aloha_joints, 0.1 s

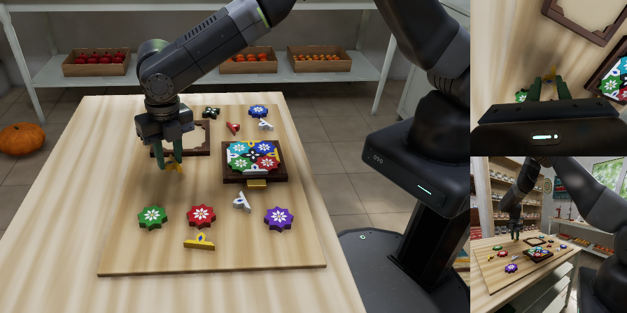R joints 19 58 63 0 59 68, 637 -277 82, 0 0 -100, -100 -4 0, 30. Torso joints 466. Base. Camera 839 334 566, -42 -68 -60, -86 51 1
[0.338, 1.012, 1.093, -0.001, 1.024, 1.193, 0.27, 0.466, 0.000, 0.000, 0.000]

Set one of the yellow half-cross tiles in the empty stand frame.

[0.417, 0.983, 1.158, -0.010, 0.989, 1.267, 0.00, 0.466, 0.000, 0.000, 0.000]
